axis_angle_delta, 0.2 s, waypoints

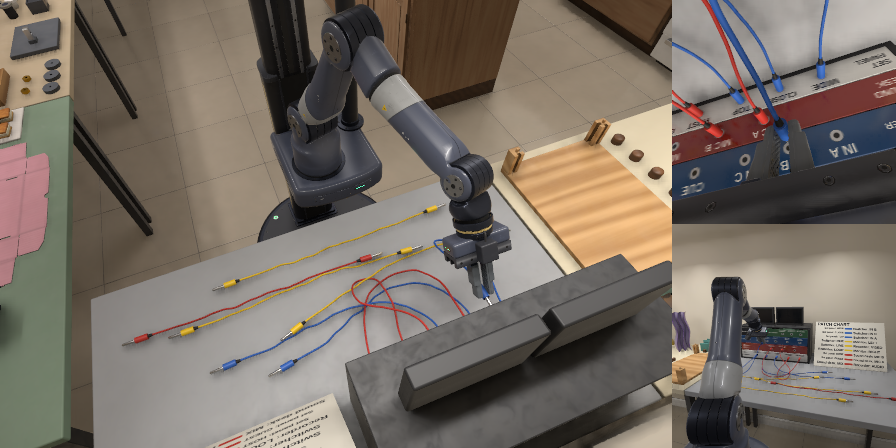R 680 134 154, 58 -1 -82, 2 100 1, 13. Base. Camera 927 -212 886, -56 16 -82, 36 93 -6

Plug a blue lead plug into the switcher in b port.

position: 0.8 -0.4 0.0; gripper: 0.0
base: 0.0 0.0 0.0
